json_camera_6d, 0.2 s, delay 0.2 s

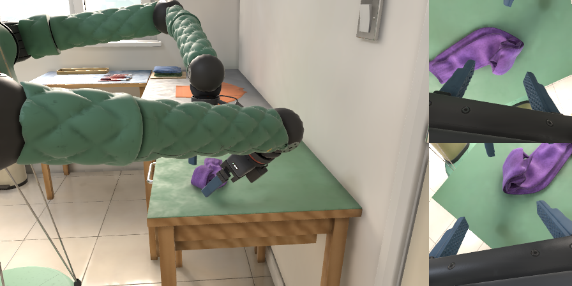R 20 90 858, -53 55 65, 62 -28 74, 106. L -27 32 942, -4 95 30, -62 22 -76, 76. Base. Camera 1220, 0 -94 -35
{"right": {"position": [0.020, 0.090, 0.858], "rotation": [-0.586, -0.787, 0.195, 0.616, -0.276, 0.738], "gripper": 0.106}, "left": {"position": [-0.027, 0.032, 0.942], "rotation": [0.787, 0.215, -0.579, -0.616, 0.218, -0.757], "gripper": 0.076}, "base": [0.000, 0.000, 0.000]}

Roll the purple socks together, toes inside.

{"right": {"position": [0.020, 0.090, 0.857], "rotation": [-0.586, -0.787, 0.195, 0.616, -0.276, 0.738], "gripper": 0.106}, "left": {"position": [-0.033, 0.051, 0.941], "rotation": [0.787, 0.220, -0.577, -0.603, 0.477, -0.640], "gripper": 0.076}, "base": [0.000, 0.000, 0.000]}
